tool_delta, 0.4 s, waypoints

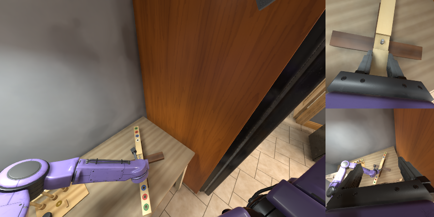R 171 -43 278, -61 61 50, 72 15 68, 94. L -137 687 308, -14 84 52, 96 -1 28, 40. Base. Camera 1565, 0 63 78, 100 0 0

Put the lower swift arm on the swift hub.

R500500500 L498500505500501500460 B500500500
